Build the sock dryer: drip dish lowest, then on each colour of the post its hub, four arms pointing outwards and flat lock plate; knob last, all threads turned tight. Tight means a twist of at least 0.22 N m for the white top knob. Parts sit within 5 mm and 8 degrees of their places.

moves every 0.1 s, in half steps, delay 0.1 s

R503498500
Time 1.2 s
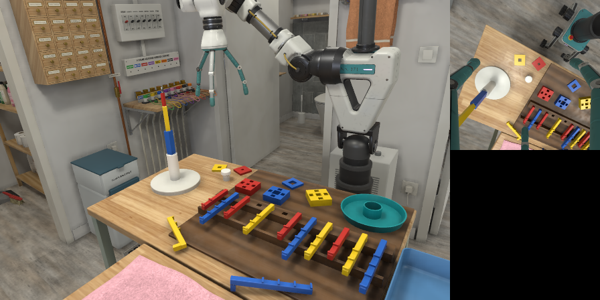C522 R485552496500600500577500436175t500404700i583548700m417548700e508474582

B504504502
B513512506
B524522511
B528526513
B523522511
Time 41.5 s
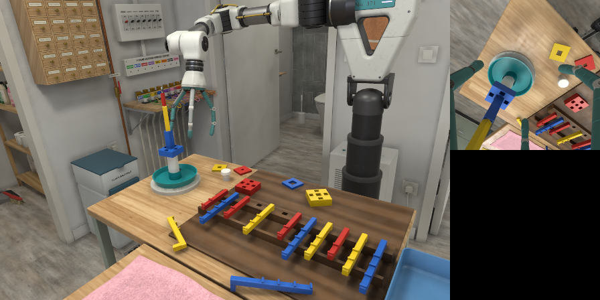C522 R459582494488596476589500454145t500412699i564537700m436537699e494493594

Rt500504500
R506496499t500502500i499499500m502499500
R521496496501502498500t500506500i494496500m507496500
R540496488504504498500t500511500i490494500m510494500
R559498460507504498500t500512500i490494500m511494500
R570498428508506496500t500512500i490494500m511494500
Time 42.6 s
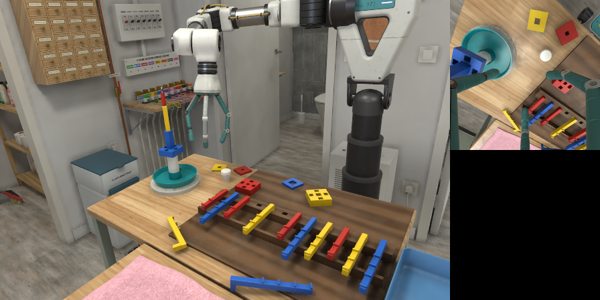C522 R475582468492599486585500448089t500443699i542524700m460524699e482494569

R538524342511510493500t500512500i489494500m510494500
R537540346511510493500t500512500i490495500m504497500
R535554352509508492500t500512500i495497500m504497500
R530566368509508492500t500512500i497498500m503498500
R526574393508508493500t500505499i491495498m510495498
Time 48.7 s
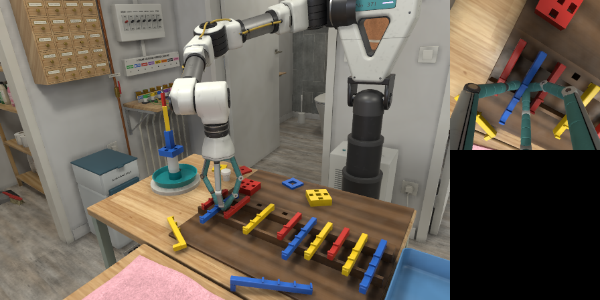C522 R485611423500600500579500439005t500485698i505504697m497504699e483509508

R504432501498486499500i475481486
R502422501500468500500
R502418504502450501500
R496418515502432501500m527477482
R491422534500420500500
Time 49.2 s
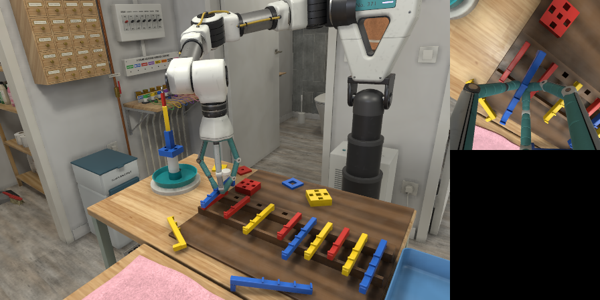C522 R484597423500600500588500452004t500485698i505504697m497504699e482502510

R480436561500414500500
R470450583500412500500
R465462597500412500500
R464468601500412500500i476481486m527476482
R464470604500412500500
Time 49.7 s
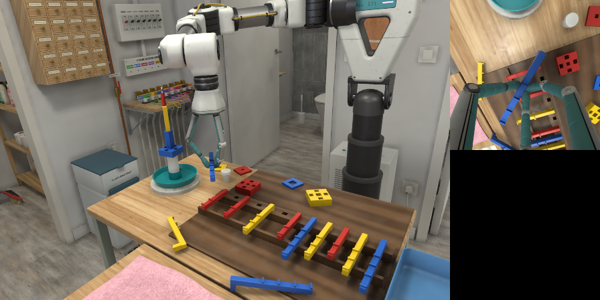C522 R479584436500600499599500512004t500485698i505504697m497504699e478496524

R462470603499410502500
R464470601499412502500
R463472598502416501500e505486598
R464480588502426501500i477480486m526475482
R465490574502440501500
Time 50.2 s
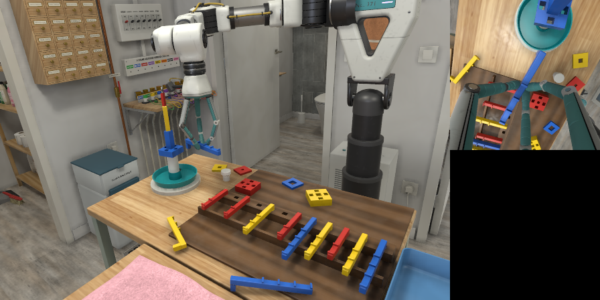C522 R470578460500600499568501573004t500485698i505503697m497503699e477493550

R465502554500462500500
R468512538500480500500
R478512521
hold
Rt500527489i478481487m525475482
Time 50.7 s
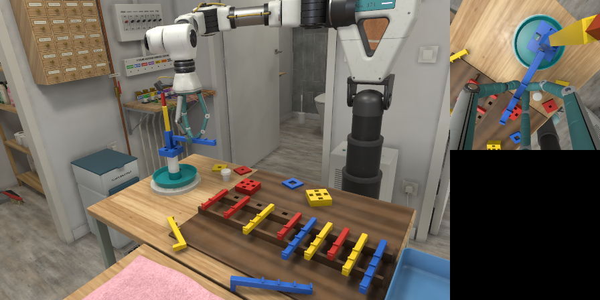C522 R463579470500600498550501587004t500484698i505503697m497503698e479493558

hold
hold
R503498500498504499500
R502500501497508500500
R502504501497508500500
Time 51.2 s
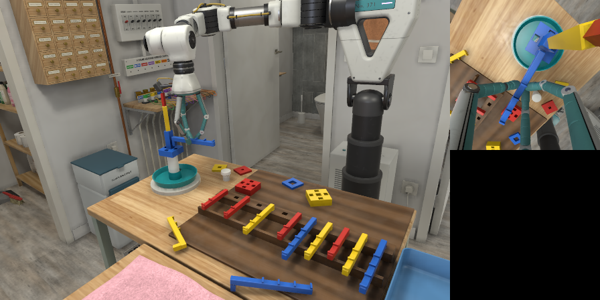C522 R463580470501600498551502586004t500484698i505503697m497503698e479494558

R503508502i479481488m524475483
R503510500
R503510500
R503510500
R504512501
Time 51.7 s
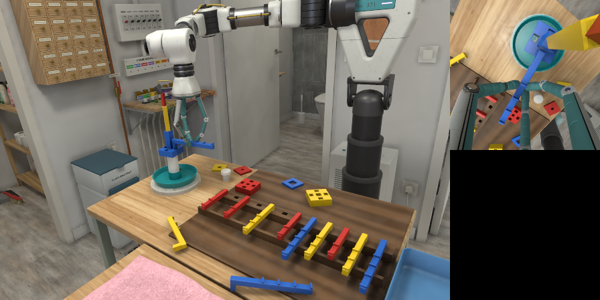C522 R462582470500600497553502585004t500484698i505502697m497502698e479494558

R504516501i480482489m524474483
R504518501
R503518500
R503516500
R503510500
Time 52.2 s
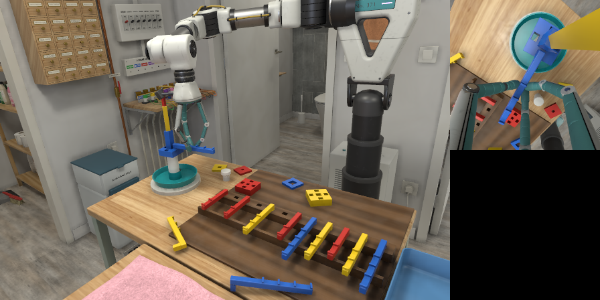C522 R462586470500600497553502585004t500483698i505502697m497502698e479495558

Ri481482489m523474483
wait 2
Rt500522492i486486492m517480488
Rt500508498i495495498m506493497
R502496501t500499500i501500500m499500500
Rt500499500i501501500m499501500
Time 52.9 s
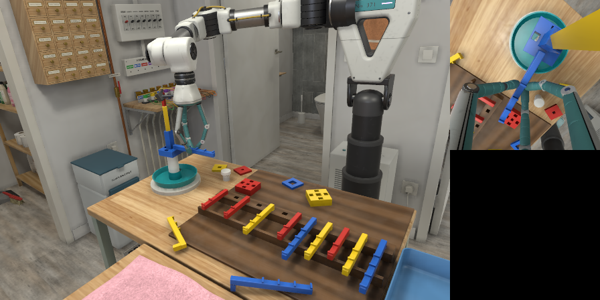C522 R462587470500600497553502585006t500482699i505502698m496502699e479496558

Rt500499500i502501500m499501500
Rt500499500i502501500m498501500
R504496501t500495500i507503501m493503500
Rt500487500i515509501m482510500
Rt500484500i518511501m480511500
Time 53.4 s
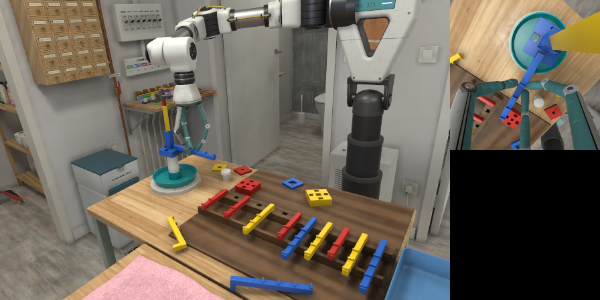C522 R462587470500600497553502585024t500475699i514507699m488507699e479496558

Rt500490500
Rt500498500
R503486500t500503500
R503468500t500504500
R505448497500494500500
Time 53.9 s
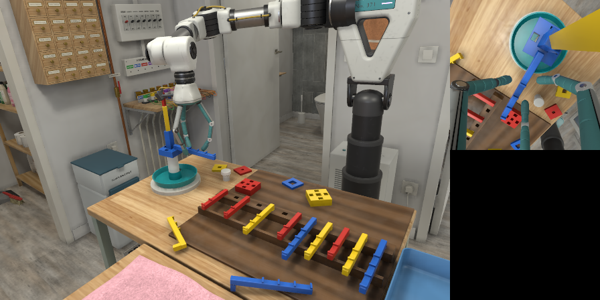C522 R462586470500600497553502585051t500467699i527515699m473516699e479496558

R508434493500484500500
R523438477500474500500
R541458454500468500500e492482465
R566480422500460500500e490488431
R586492397502454501500
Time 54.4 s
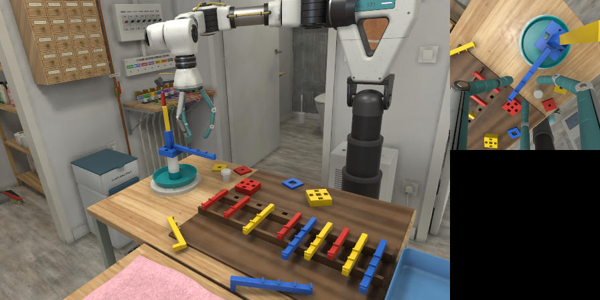C522 R466575465501600497540503592050t500469699i527515699m473516699e478493556

R600496380502446501500
R606498375502444501500
R607502373500442500500
R609508374500442500500
R606518375500440500500e522508365
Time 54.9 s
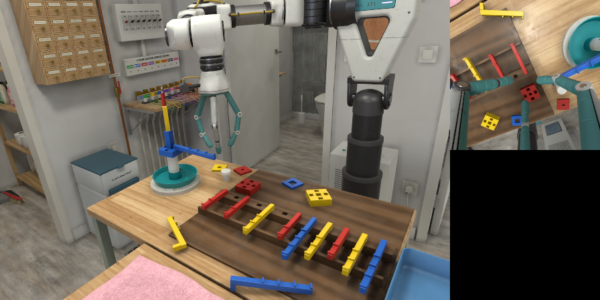C522 R487575440501600499501501600050t500469699i527515699m473516699e477492531

R605526376500440500500
R604538378500438500500
R603552382499438502500
R599562384499440502500
R595572389499440502500
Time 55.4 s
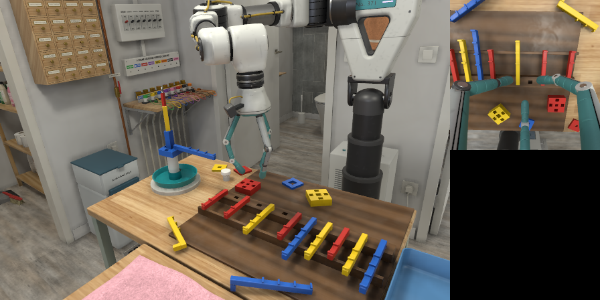C522 R509583413501600500457500590050t500469699i527515699m473516699e485495501

R589578397499442502500
R581582406499446502500
R567572421498456503500
R550556443497466500500
R533534465497478500500
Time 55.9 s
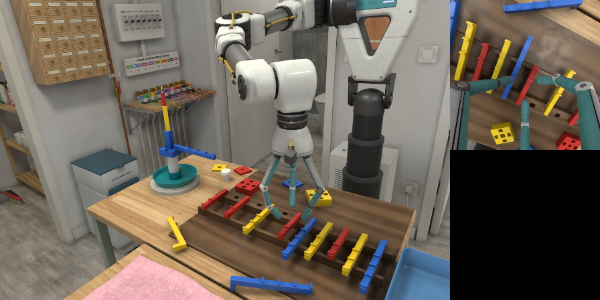C522 R527601391500600501424500565050t500469699i527515699m473516699e503507474

hold
hold
R503498500
hold
hold
R503514500t500504500i496498500m504498500
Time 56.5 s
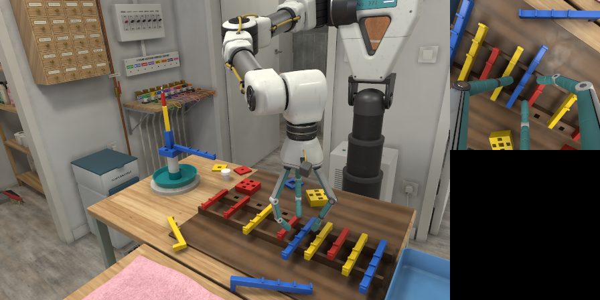C522 R528603389500600500421500561050t500469699i527515699m473516699e505509473

R503530500
R503544500499500502500t500504500
R503540500t500504500i497498500m503498500
R502528501t500504500i497498500m503498500
Rt500504500i497498500m503498500
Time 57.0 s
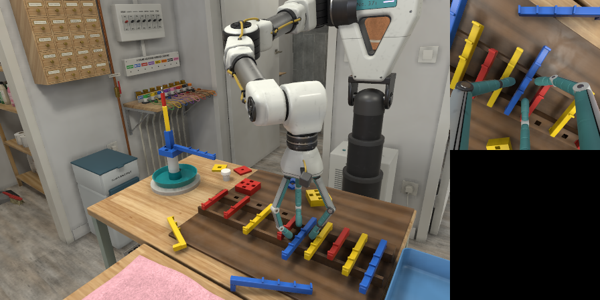C522 R528609389500600500421500561040t500474699i523513699m477513699e506512472

Rt500504500i497498500m503498500
Rt500504501i497498501m503498501
Rt500504501m503498501
Rt500505500i496498500m504498500
Rt500506500i495498500m505497500
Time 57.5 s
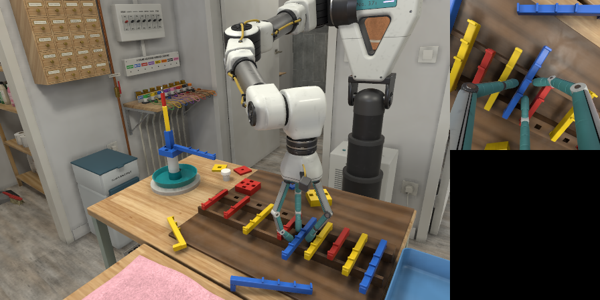C522 R528611389500600499421500561029t500480700i520511699m482510700e506513472

Rt500506500i495498500m505497500
Rt500505500i496498500m504497500
Rt500500499i496497500m500499500
Rt500500499i496497500
Ri496497500
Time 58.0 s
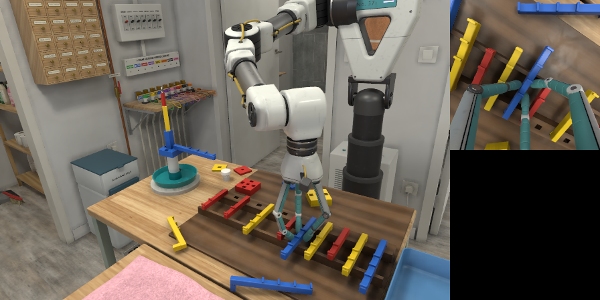C522 R528611389500600500421500561018t500486700i514509700m487508700e507513472

Ri495497500
Rt500501500i495496500
Ri499498499
Rt500511496i488492494m514492494
Rt500521492i477485488m526485488
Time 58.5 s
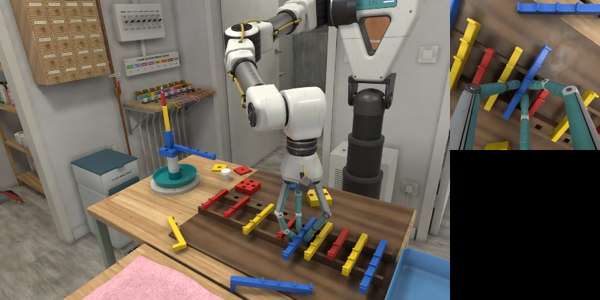C522 R528611389500600500421500561016t500484700i510507700m486508700e506513472

Rt500529487i468480482m533481483
Ri475480485m523482488
R504494501t500528488i476479485
R504480501t500526489i476478485m521480488
R503460500i477477485
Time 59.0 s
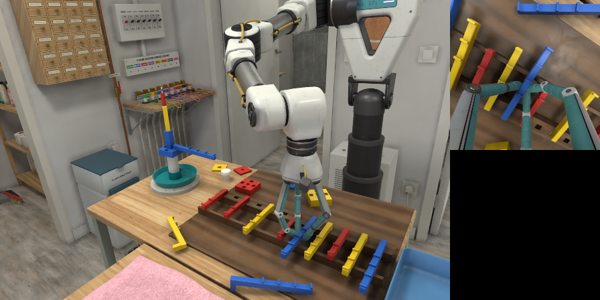C522 R528611389500600500421500561005t500487698i503506697m495506697e506513472

R502432501500506500500
R500416503500510500500i478477485m520479488
R485420513500516500500
R462438526500520500500i479476486m519479488
R426460549501526498500
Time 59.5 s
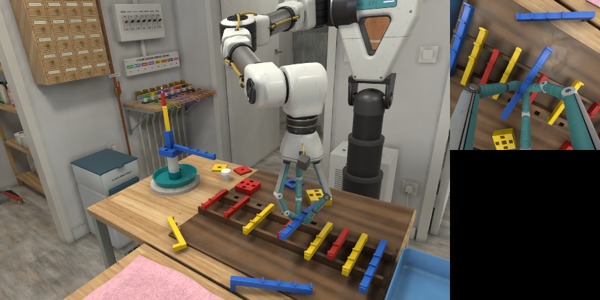C522 R528599390500600499424500565005t500486698i503505697m495505697e503506474

R400474569501530498500
R379478583500534500500t500528489i480477487m518480489
R370480588500536500500e434482603
R367478591500538500500t500529488i481476487e441482601
R367480591500538500500e449484600
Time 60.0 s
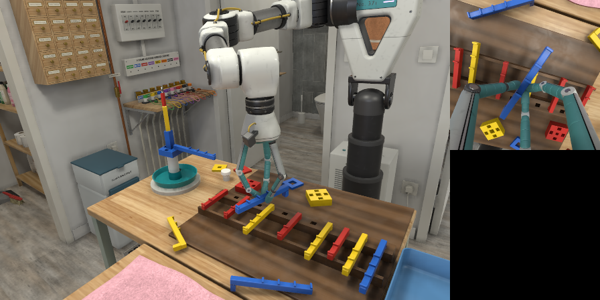C522 R506592403500600499440501580005t500485698i503504697m495504697e490502490

R368478590500538500500i482476487m517480490
R367478589500538500500
R366480590500538500500i483475487m516480490
R366480590500538500500
R367480591500538500500i484475487m515480490
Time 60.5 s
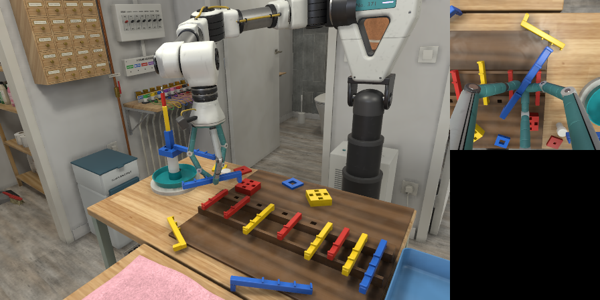C522 R477588422500600498465502594005t500485698i503504697m495504697e481499511

R367478591499538502500
R367478591499538502500i484475488m514480491
R367478591499538502500
R368478590499538502500
R368480590499538502500t500530487i485475488m512480491
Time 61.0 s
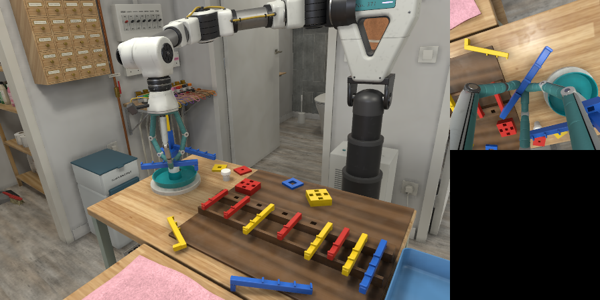C522 R445584444500600497495503600005t500485699i503503697m494503697e477498529

R372478595499540502500e497492526
R378478603499540502500
R400476620499540502500
R425476634499538502500t500531487i486476488m511479491
R459478646500538503500
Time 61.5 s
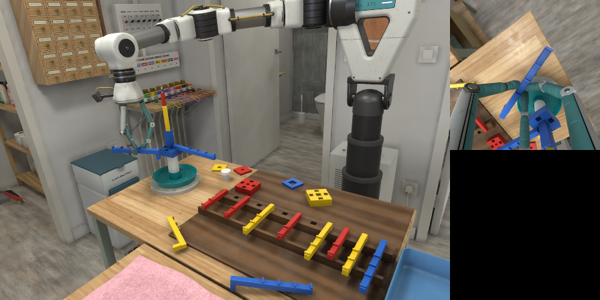C522 R418580466499600496524504597005t500484698i503503697m494503697e477496539

R488478641500536503500
R525484617499532502500
R551492584500524500500
R561504543500516500500
R554514512i487476489m511479492
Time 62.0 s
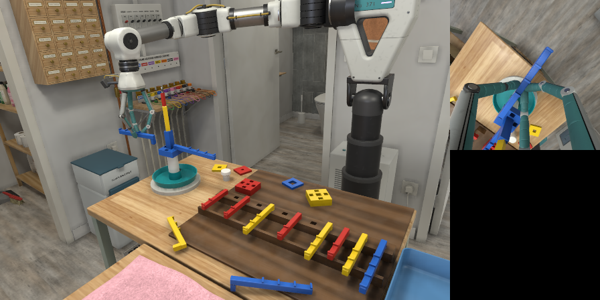C522 R417578490497600496545505589005t500484699i503503697m494502697e479494560

R535514497
hold
hold
R504496501500500497500
hold
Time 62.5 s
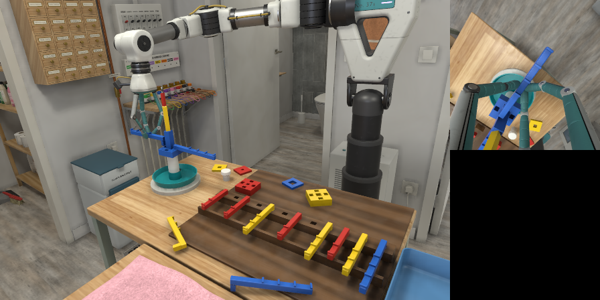C522 R424580491497600496548505587005t500484699i503503697m494502697e480495565

hold
R506500502496494499500
R506502505493490499500
R505502507
R505502504
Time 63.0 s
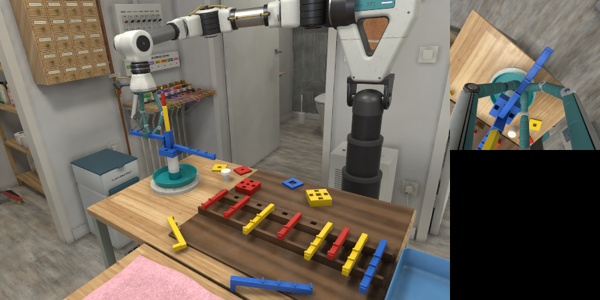C522 R424580492498600495546506588005t500484699i503503697m494502697e481495566

R504502501497498500500
R504504498t500532486
R504504501
R504506501
R504510501
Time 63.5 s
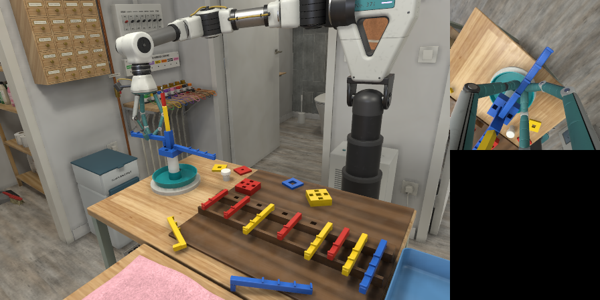C522 R424582492499600492544508589005t500484698i503503697m494502697e481495567

R504512501
R504516501
R503516500
R503518500
R503516500
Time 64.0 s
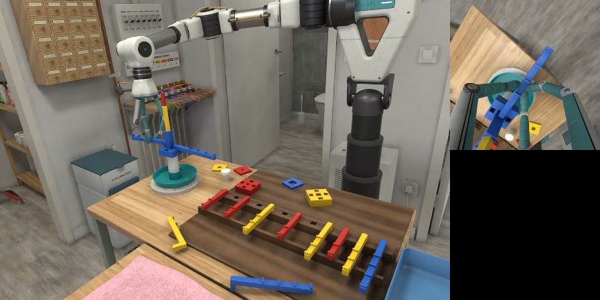C522 R424585492499600492544507589005t500484698i503503697m494502697e481496567

hold
hold
hold
hold
Rt500533486i488476490m511480492
Rt500525490i488487493m509485494
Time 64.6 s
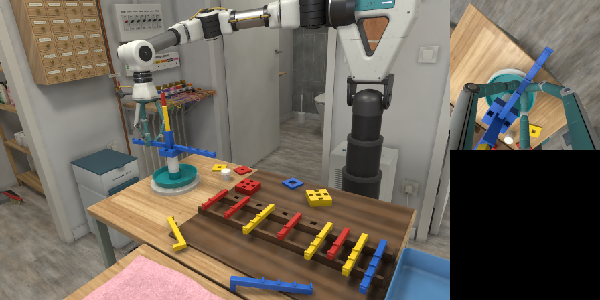C522 R424587492499600492544507589005t500484698i503503697m494502697e481497566

Rt500509497i497494498m503495498
Rt500499500i501500500m499500500
Rt500498500m499500500
Rt500499500i502500500m498500500
Rt500499500i502500500m498501500
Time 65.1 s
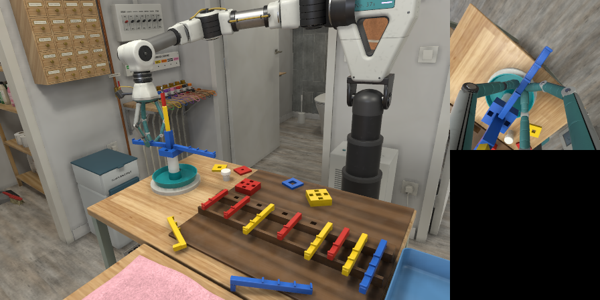C522 R424587492499600492544507589010t500481699i505504698m493504697e481497566

Rt500495500i508503500m492504501
Rt500487500i519510501m485509501
Rt500484500i521511501m483510501
Rt500491500i515508501m488508501
Rt500499501i506503501
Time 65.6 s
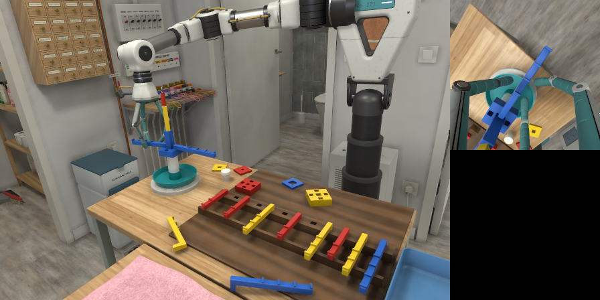C522 R424587492499600492544508589046t500466699i524514699m476513699e481497566

R504492501t500503501
R504476501
R503456500t500501500
R500440497502496501500
R492434494502490501500
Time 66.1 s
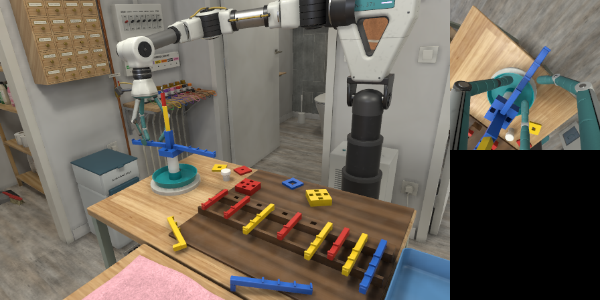C522 R424582492498600492544508589050t500468700i527516700m473515699e481496567

R469450481502486501500
R450474463502482501500
R447496438503480502500e476502397
R462508412503478502500e482504387
R493510385502476504500
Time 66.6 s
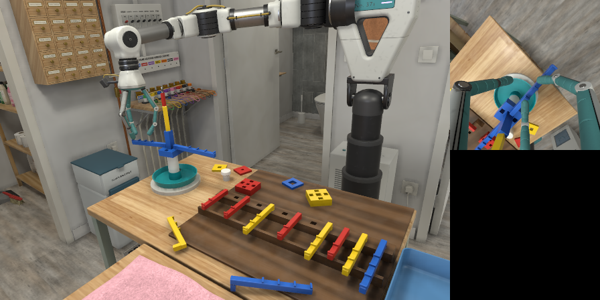C522 R415577483499600494532506595050t500468700i527516700m473515699e478495552

R527510366502474504500
R563512364503472505500
R592512374502470507500
R615512389501470506500
R629512403501472506500
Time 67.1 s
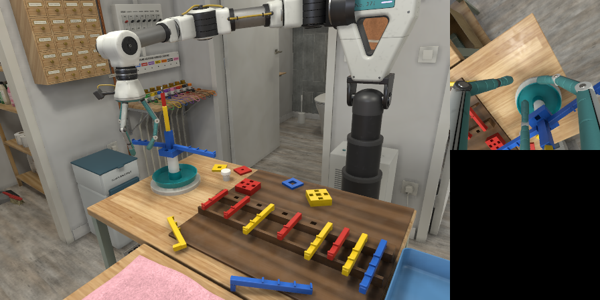C522 R427580455497600495511505599050t500468700i527516700m473515699e477496535

R636512411500472503500
R638514412502472504500e504500460
R638514412500472503500e504500447
R639512411500472503500
R638512412500472503500
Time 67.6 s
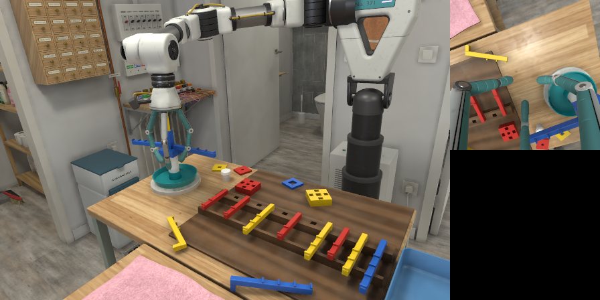C522 R453583438495600495492505600050t500468700i527516700m473515699e477496528

R638512412500472503500
R638512412500472503500
R638514412500472503500
R638512412500470503500
R638514412500470503500e534506405
